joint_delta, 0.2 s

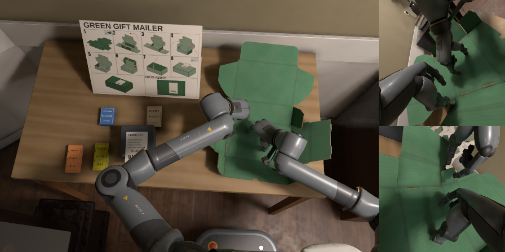R joints 27 35 -55 110 22 -62 36, 519 -16 18, 0 1 -100, 84 54 1, 46, tips 17 4 124, 27 88 125, 6 44 75, -13 40 67. L joints 50 55 -59 111 66 -54 -21, 573 82 106, 25 14 -96, -21 97 9, 16, tips 17 -23 124, 26 -69 125, 6 -44 75, -13 -40 66. Torso joints 660. Base. Camera 124 204 1213, 35 2 -94, 3 -100 -2

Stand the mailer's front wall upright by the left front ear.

R483497493480472535504484t502515501i500498500m500500500r500500500 L506540512560550456551500t500500500i500500500m500499499r500500500 T499 B500500500
